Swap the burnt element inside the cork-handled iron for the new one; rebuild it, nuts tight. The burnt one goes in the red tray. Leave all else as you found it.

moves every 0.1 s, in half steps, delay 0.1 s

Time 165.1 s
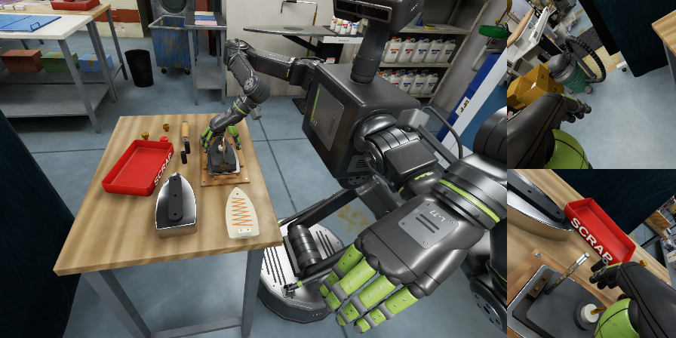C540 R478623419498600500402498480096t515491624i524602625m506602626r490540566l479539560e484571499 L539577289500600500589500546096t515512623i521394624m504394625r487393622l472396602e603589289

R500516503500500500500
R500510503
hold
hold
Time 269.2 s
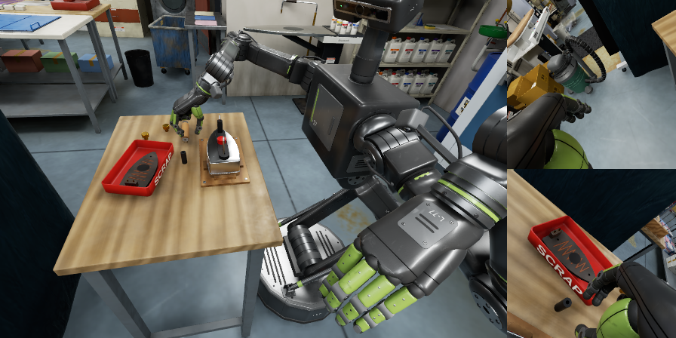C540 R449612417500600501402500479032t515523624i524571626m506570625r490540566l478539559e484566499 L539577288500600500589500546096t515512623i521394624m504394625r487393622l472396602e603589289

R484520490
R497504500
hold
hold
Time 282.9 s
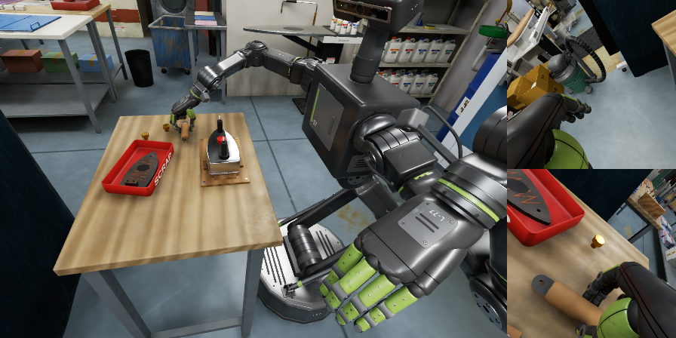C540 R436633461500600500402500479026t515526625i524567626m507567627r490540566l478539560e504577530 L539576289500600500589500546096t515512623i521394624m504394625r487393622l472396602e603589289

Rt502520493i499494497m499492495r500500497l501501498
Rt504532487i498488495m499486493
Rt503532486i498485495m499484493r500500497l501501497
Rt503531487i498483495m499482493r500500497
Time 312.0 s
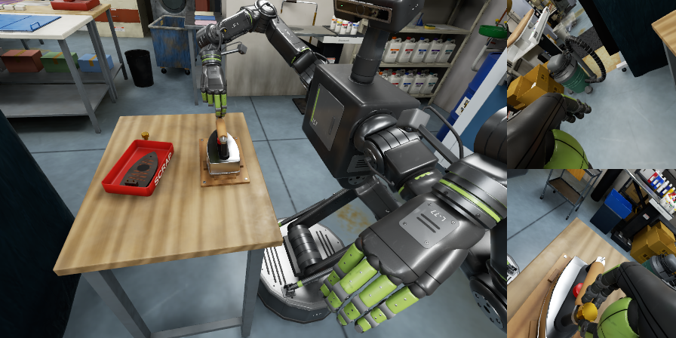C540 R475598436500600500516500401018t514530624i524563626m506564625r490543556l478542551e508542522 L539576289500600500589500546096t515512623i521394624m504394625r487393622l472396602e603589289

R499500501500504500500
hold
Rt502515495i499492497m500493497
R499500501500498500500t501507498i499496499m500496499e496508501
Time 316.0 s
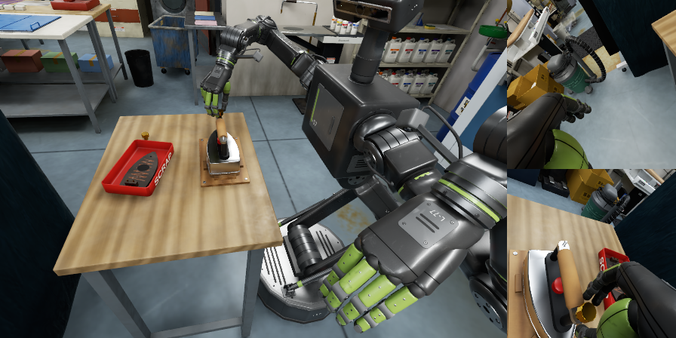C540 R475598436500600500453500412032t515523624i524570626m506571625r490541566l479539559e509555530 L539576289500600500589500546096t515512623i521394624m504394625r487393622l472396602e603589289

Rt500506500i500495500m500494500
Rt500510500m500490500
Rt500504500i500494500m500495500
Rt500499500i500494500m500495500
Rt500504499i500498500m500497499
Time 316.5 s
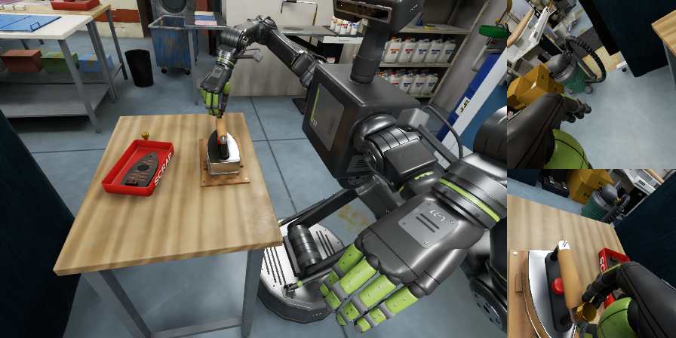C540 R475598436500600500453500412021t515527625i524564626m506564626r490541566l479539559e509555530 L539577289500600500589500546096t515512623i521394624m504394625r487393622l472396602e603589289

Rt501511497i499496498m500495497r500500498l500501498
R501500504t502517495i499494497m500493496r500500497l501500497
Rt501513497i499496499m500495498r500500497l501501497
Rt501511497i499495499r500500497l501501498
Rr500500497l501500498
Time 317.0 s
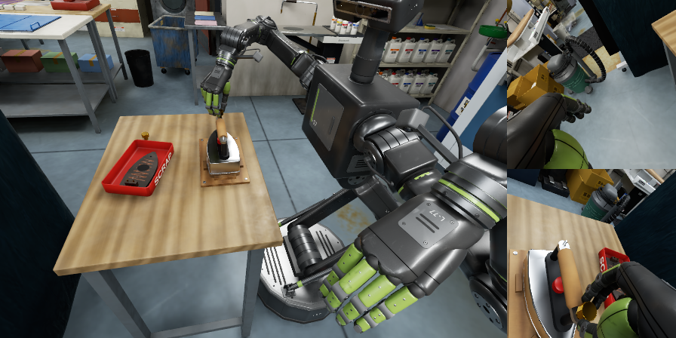C540 R475598436500600500453500412019t515530624i524564625m506564625r490541563l479540556e509555530 L539576289500600500589500546096t515512623i521394624m504394625r487393622l472396602e603589289

Rm500494497r500500497l500500498
R501498501500502500500
R501498501500508500500r500501497l500500498
R501498501500526500500
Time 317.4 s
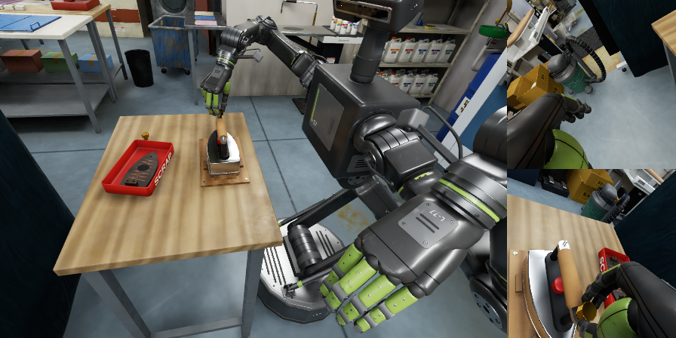C540 R475598436500600500452500412019t515530624i524564626m507564625r490541560l479540554e509555530 L539577289500600500589500546096t515512623i521394624m504394625r487393622l472396602e603589289

R501498501500546500500r500501497l500501498
R500500500500568500500
R500500500500582500500t502511497i499494498m499493498r500501498l500501499
R500498500500592500500t502514496i499493498m499492498l500501499e478440445
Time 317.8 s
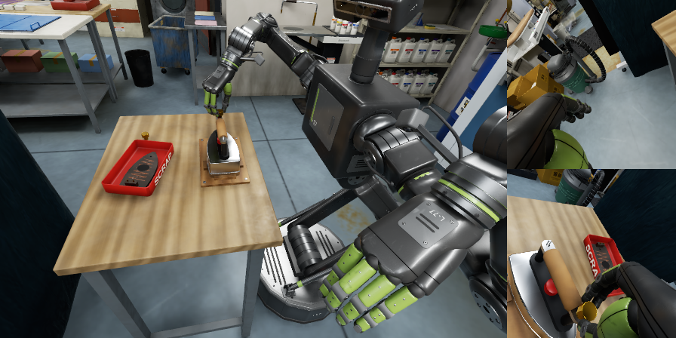C540 R475598436500600500422500438019t514530624i524564625m507564625r490542557l478541552e508549527 L539576289500600500589500546096t515512623i521394624m504394625r487393622l472396602e603589289

R500500500501600499500t503515495i499492497m499491497r499501499
R499500501500606500500e469426403
R499498501500612500500
R499498501500614500500t503516495i498493498m500493497e473444384
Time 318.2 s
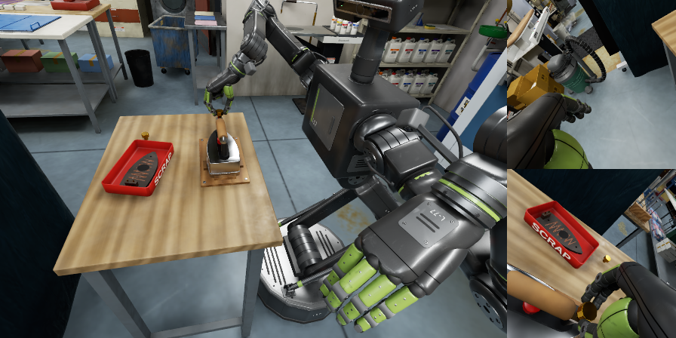C540 R475598436500600500400500508018t515530624i524563625m506563625r490543556l478542551e502534508 L539576289500600500589500546096t515512623i521394624m504394625r487393622l472396602e603589289

R499498501500616500500
R499498501500618500500e481472396
R499500501501618499500e498468401
R499498501500618497500e503476417
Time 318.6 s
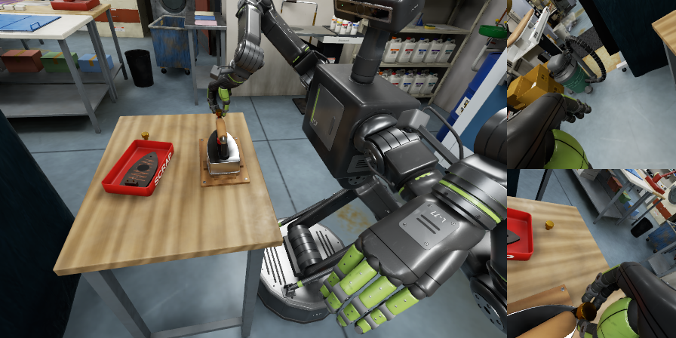C540 R475598436500600501442499581018t515530624i524564625m506562625r490543556l478542551e499526485 L539577288500600500589500546096t515512623i521394624m504394625r487393622l472396602e603589289

R497498503499616499500
R497498503500618500500
R499498504500618500500e487512473
R499498504497618500500
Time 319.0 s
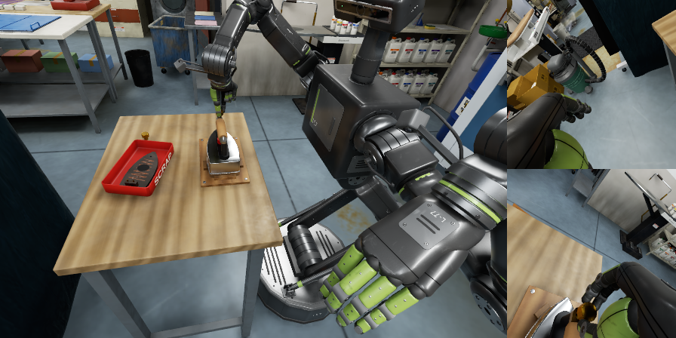C540 R475598436500600501524499597018t515530624i524563625m506562625r490543556l478542551e496527475 L539577288500600500589500546096t515512623i521394624m504394625r487393622l472396602e603589289

R499498504497616500500
R499500504499618499500
R499500504497618500500e488524553
R499498504497618500500e487542585
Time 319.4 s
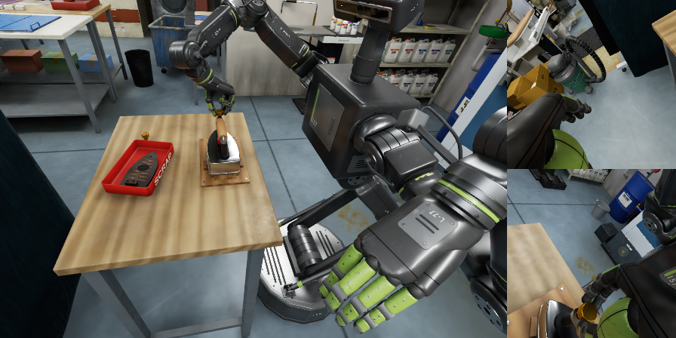C540 R475598436500600502590500544018t514530624i524563625m506563625r490543556l478542551e494531481 L539577288500600500589500546096t515512623i521394624m504394625r487393622l472396602e603589289

R499500504497618500500e495546601
R500500506497618500500e509542609
R501500504497618500500e525538613
R501500504497618500500
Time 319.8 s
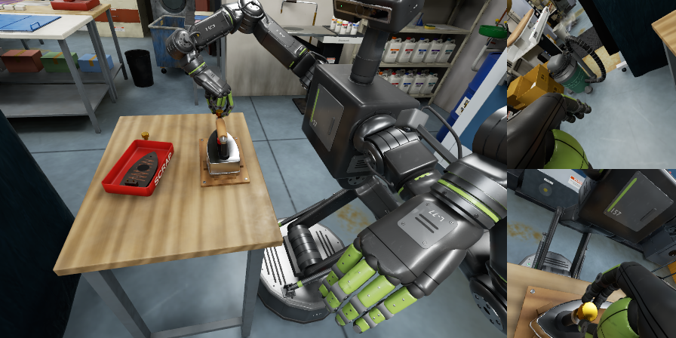C540 R475598436500600502592501460018t514530624i524564625m506563625r490543556l478542551e495540503 L539576289500600500589500546096t515512623i521394624m504394625r487393622l472396602e603589289

R501500504497618500500e553518598
R500500503497612500500e555514587
R500498503497588500500e545514566
R500498503496558501500e530516543
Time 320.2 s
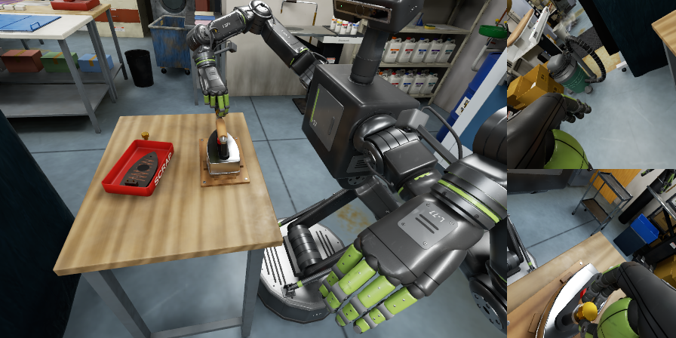C540 R475598436500600502533502406018t514531624i524564625m506563625r490543556l478542551e506542520 L539576289500600500589500546096t515512623i521394624m504394625r487393622l472396602e603589289

R500498503496530501500
hold
hold
R501498501500498500500t503514496
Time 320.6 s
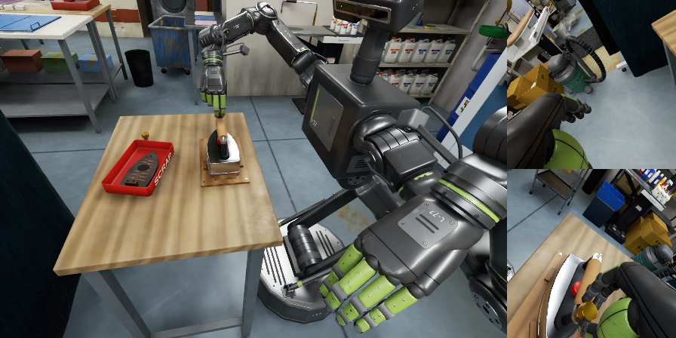C540 R475598436500600501514501401018t514531624i524564625m506563625r490543556l478542551e508543523 L539577289500600500589500546096t515512623i521394624m504394625r487393622l472396602e603589289

R501500501500494500500t501506499i499497499m500497499
R501500501500482500500t500499500i500501500m500501500
R500498503500468500500t500498500i500503500m500503500
R500498503499448499500t500496500i500504500m500505500
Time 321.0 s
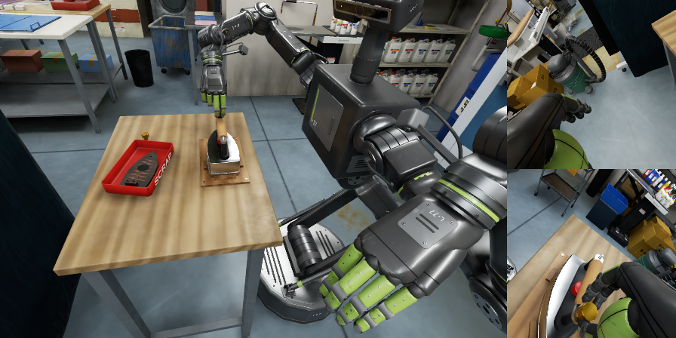C540 R475598436500600501524501403021t514529624i524565625m505565625r490543556l478542551e505544521 L539577289500600500589500546096t515512623i521394624m504394625r487393622l472396602e603589289

R499500501499430499500t500496500i500504500
R499500501500412500500i500502500
R500498500499398501500t500498500i500501500m500502500r500499504l501498504
R500498500499390501500i500501500l500499503
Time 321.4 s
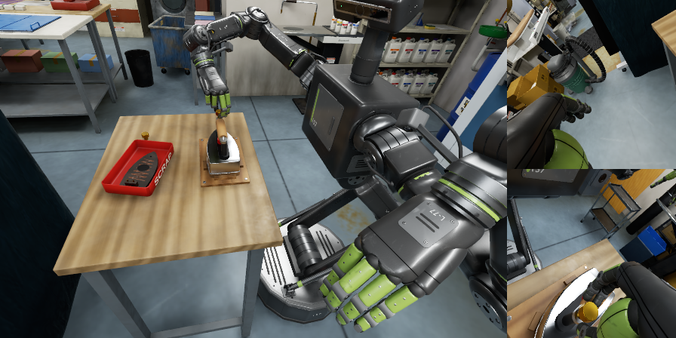C540 R475598436500600501572501431029t514525624i524569625m505569625r490543556l478542551e495548510 L539576289500600500589500546096t515512623i521394624m504394625r487393622l472396602e603589289

R500500500500388500500t501499500m501501500r500498507l501498505e455500412
R500500500501390499500r500500504l500500503
R501498501500390500500r500500503l500500503e476494421
R500500503501390501500r500500502l500500502e494468425
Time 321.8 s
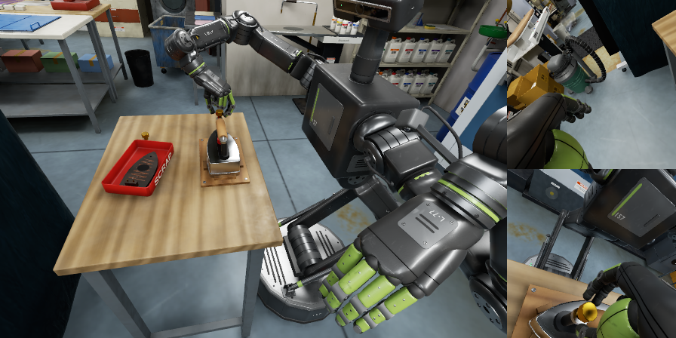C540 R475598436501600500600499507031t515524624i524570625m506570625r490541563l478540556e487548492 L539577288500600500589500546096t515512623i521394624m504394625r487393622l472396602e603589289

R500498503500388503500r500500502e516434426
R501496501500390500500r500500502l501500501e527428437
R503496503500390500500l501500501e532436453
R503498503500390500500r500499501e535444473
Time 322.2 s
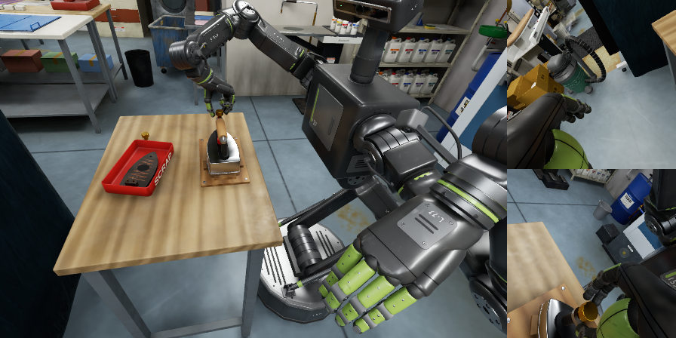C540 R475598436500600500562500579031t515524624i524570625m506570625r490541565l478540558e492534479 L539577288500600500589500546096t515512623i521394624m504394625r487393622l472396602e603589289

R501498504500388500500e535450490
R500500503500388500500l500499501e533460509
R501498501500390500500
R503498503500390500500e516490552
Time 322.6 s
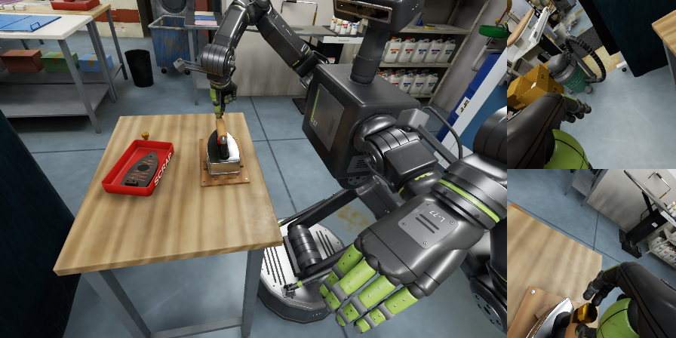C540 R475598436500600501482499598031t515524624i524570625m506570625r490540566l478539559e498526481 L539577289500600500589500546096t515512623i521394624m504394625r487393622l472396602e603589289

R500498503499390499500
R500498503499390499500
R501500501500392500500
R501500501500390500500
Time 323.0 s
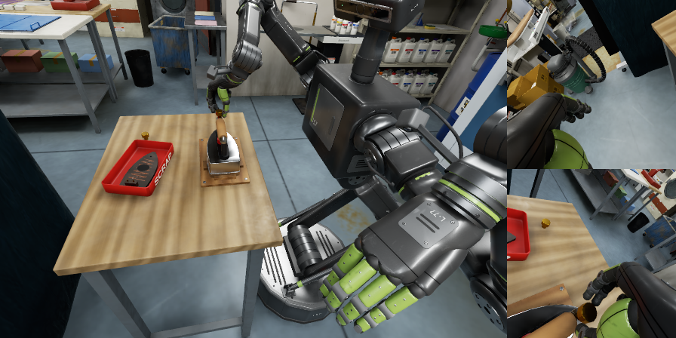C540 R475598436500600500415500553031t515524624i524570625m506570625r490540566l478539560e501529499 L539577289500600500589500546096t515512623i521394624m504394625r487393622l472396602e603589289

R500500503500390500500
R499498504500392500500
R500498503499394499500e534570597
R500500503499400499500
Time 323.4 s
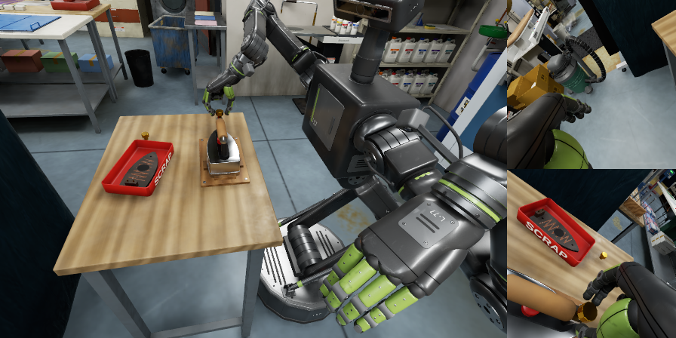C540 R475598436500600501403500474031t515524624i524570625m506570625r490540566l478539560e506543522 L539576289500600500589500546096t515512623i521394624m504394625r487393622l472396602e603589289

R497500503497408500500
R497498503497418500500
R497500503500432500500e506528520
R499500501500450500500
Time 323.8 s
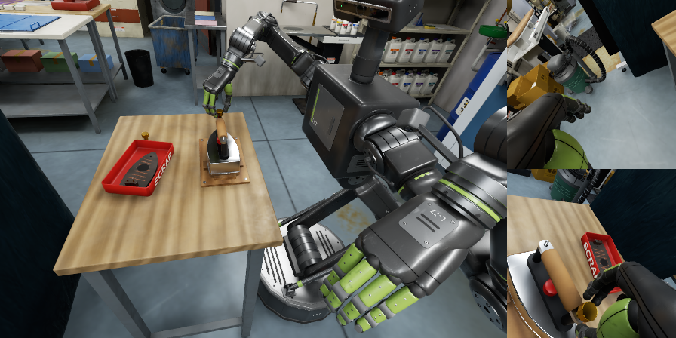C540 R475598436500600501439500420031t515524624i524570625m506570625r490540566l478539560e509553530 L539576289500600500589500546096t515512623i521394624m504394625r487393622l472396602e603589289

hold
R499500501500494500500
hold
hold
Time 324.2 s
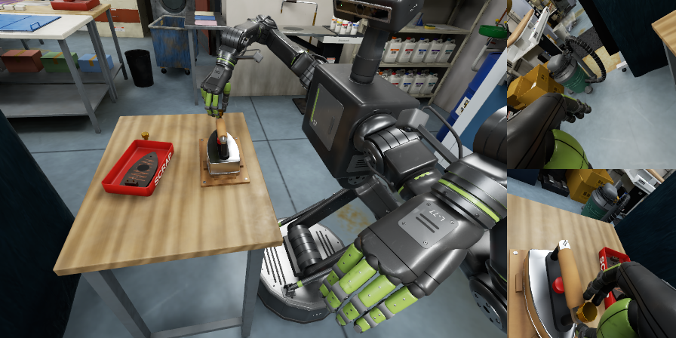C540 R475598436500600501453501412031t515524624i524570625m506570625r490540566l478539560e509554530 L539577289500600500589500546096t515512623i521394624m504394625r487393622l472396602e603589289

Rt500509500i500490500m500490500
Rt500503500i500499500m500499500
Ri500498500m500498500
Rt500501500i500498500m500498500
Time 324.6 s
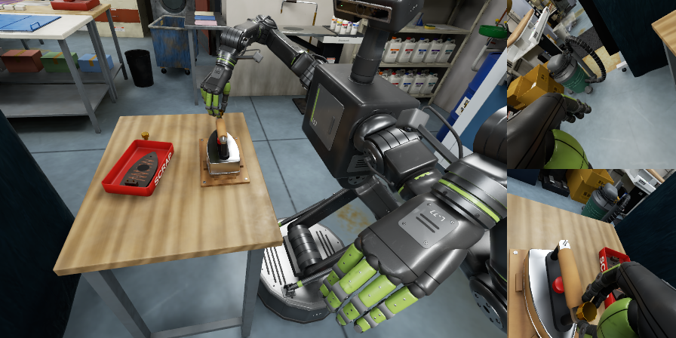C540 R475598436500600501453501412023t515528624i524566625m506566625r490540566l478539560e509554530 L539577289500600500589500546096t515512623i521394624m504394625r487393622l472396602e603589289

Rt501509498i499493499m500494498r500500498l501501498
Rt501515496i499491498m499492497r500500497
Rt501515496m499492497r500500497l501501497
Rt501515496i499491498r500500497
Rm500493498r500500497l501500498
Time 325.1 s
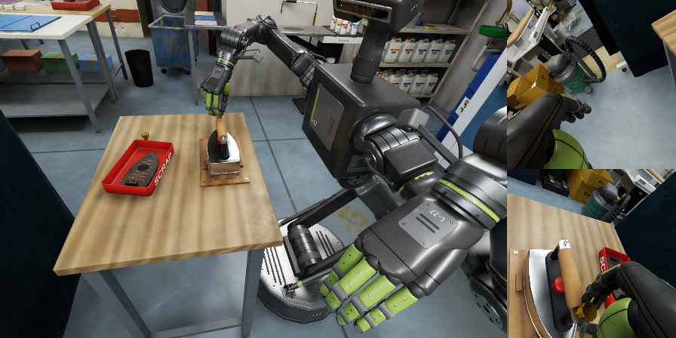C540 R475598436500600501453501412019t515530624i524564625m506563625r490540563l479540557e509554530 L539577289500600500589500546096t515512623i521394624m504394625r487393622l472396602e603589289

R500498503500502500500i498491497r500500497l500500498
R500498503500514500500t501515495r500500497l500500498
R501498501500534500500
R501498501500556500500r500501497l500501498
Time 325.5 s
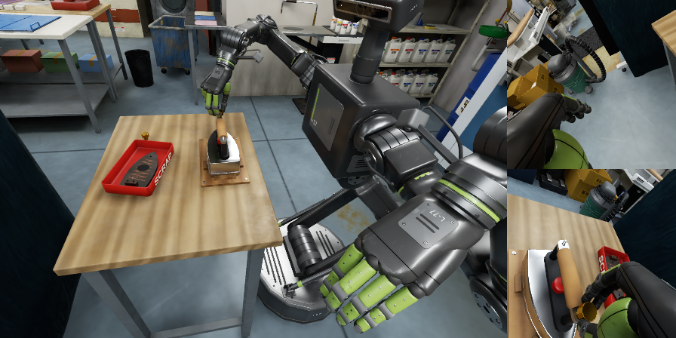C540 R475598436500600501446501416018t515530624i524564625m506563625r490540560l479540554e509553530 L539577289500600500589500546096t515512623i521394624m504394625r487393622l472396602e603589289

R500500503500574500500e495458476
R500500503500588500500
R500498500500596500500m500492497r500501499l500501498
R500498500500602500500e470430416
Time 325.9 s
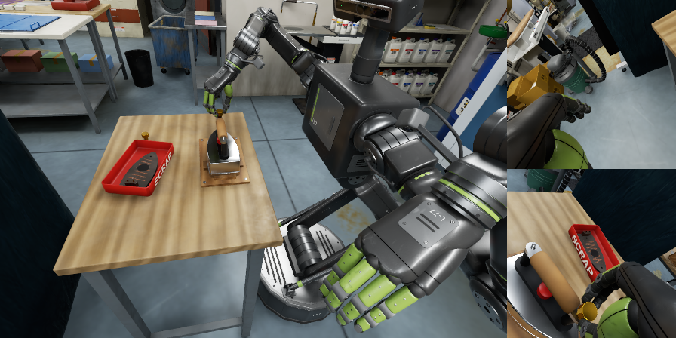C540 R475598436500600501409500459018t514530624i524564625m506563625r490541557l478541552e506543521 L539576289500600500589500546096t515512623i521394624m504394625r487393622l472396602e603589289

R499498501500608500500
R499498501500612500500r500501499e474434386
R499498501500614500500
R500498503500616500500
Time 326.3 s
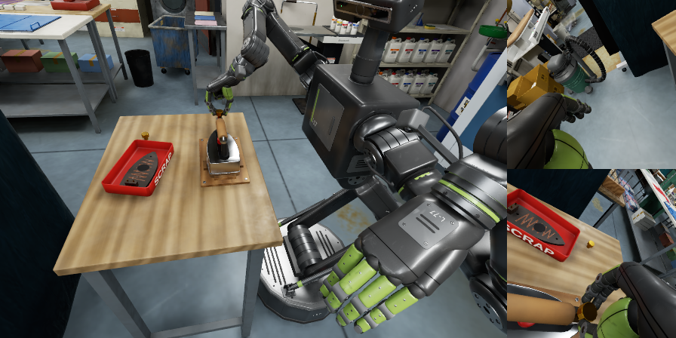C540 R475598436500600501407500537018t514530624i524563625m506563625r490542556l478542551e501529498 L539577288500600500589500546096t515512623i521394624m504394625r487393622l472396602e603589289

R500498503500618500500e483480403
R499498501500616500500
R500498503500616500500e486500434
R500498503500616500500t503516496r499501500
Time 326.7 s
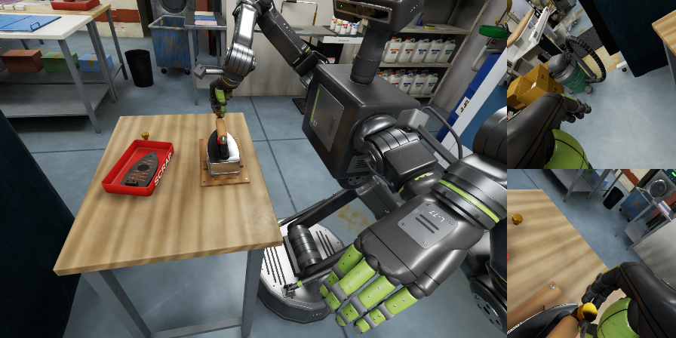C540 R475598436500600501469499595018t514530624i524563625m506563625r490542556l478542551e497527481 L539577288500600500589500546096t515512623i521394624m504394625r487393622l472396602e603589289

R500498503500616500500
R500498503500614500500e490512482
R500498503500614500500
R500498503499616501500
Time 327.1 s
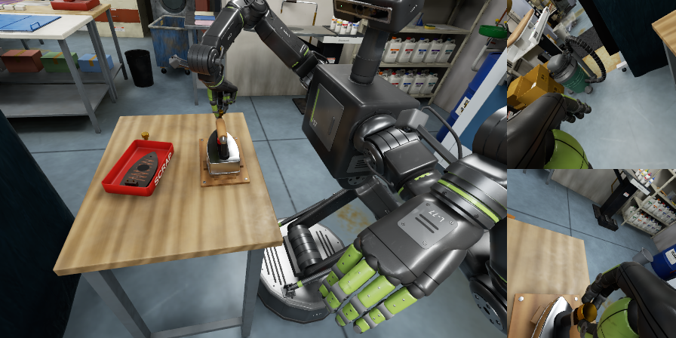C540 R475598436501600501553499585018t514530624i524563625m506563625r489543556l478542551e494530476 L539577289500600500589500546096t515512623i521394624m504394625r487393622l472396602e603589289

R499500504499616501500
R500500503500616500500e493522560
R500500503500616500500e493538585
R500500506500616500500e502544605
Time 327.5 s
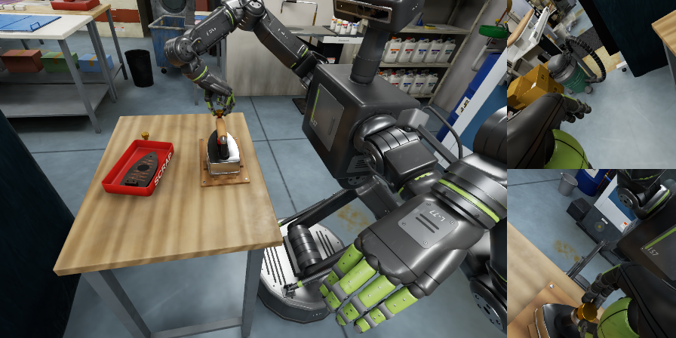C540 R475598436500600501599500515018t514530624i524563625m506563625r489543556l478542551e493535489 L539576288500600500589500546096t515512623i521394624m504394625r487393622l472396602e603589289

R501500504500616500500e516540610
R501500504500616500500
R501500504499616501500e547518601
R501500504500616503500
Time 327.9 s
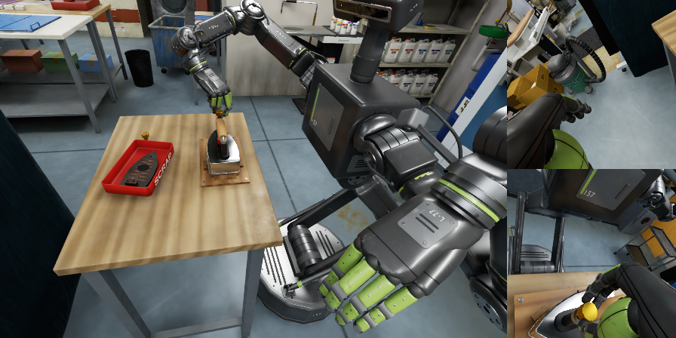C540 R475598436501600501575500434018t514530624i524564625m506563625r489543556l478542551e499541511 L539577289500600500589500546096t515512623i521394624m504394625r487393622l472396602e603589289

R501498504499600501500e555504573
R501498501499576501500t504515495e541510553
R501500501499546501500
R501498501499518501500
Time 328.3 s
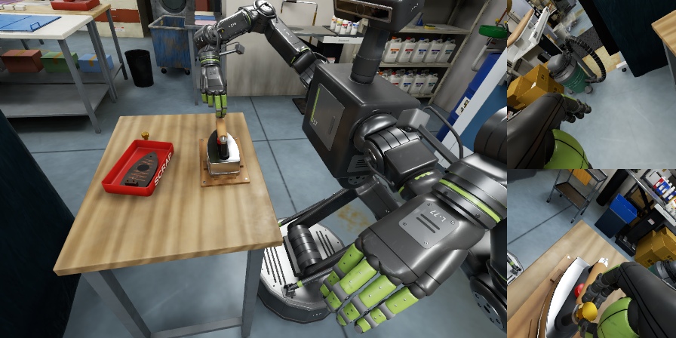C540 R475598436500600500518500402018t515530624i524564625m506563625r489543556l478542551e508542523 L539577289500600500589500546096t515512623i521394624m504394625r487393622l472396602e603589289

hold
hold
Rm500493498
R501498501500498500500t501507498i499496499m500497499e496510501
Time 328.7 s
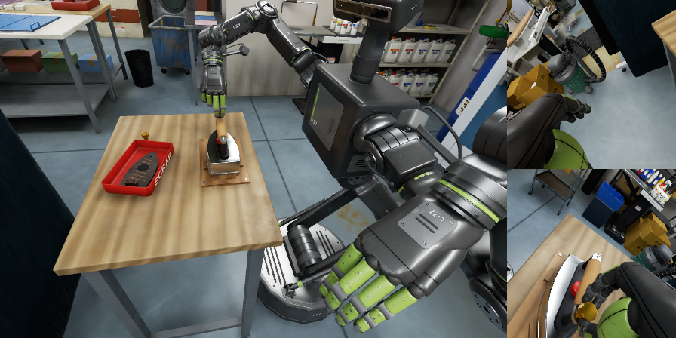C540 R475598436500600500514500401018t515530624i524564625m506563625r489543556l478542551e508542523 L539577289500600500589500546096t515512623i521394624m504394625r487393622l472396602e603589289

R501498501500494500500t500499500i500501500m500501500e492516503
R500498503500482500500t500498500i500503500m500502500e483522497
R500500503500466500500t500496500i500504500m500504500
R500500503500448500500t500495500i500505500m500506500r500499502l500499502
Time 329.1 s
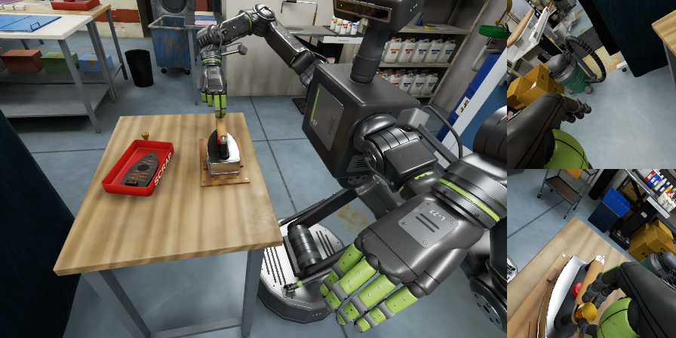C540 R475598436500600500528500404024t515527624i524567625m506566625r489543556l478542551e505546522 L539576289500600500589500546096t515512623i521394624m504394625r487393622l472396602e603589289

R501498501500432500500m500506500r501497504l500499503
R500500500500412500500m500503500r501497505l501498506
R499500501500394500500r500499506l501499504
R500500500500386500500l500500503e449496409
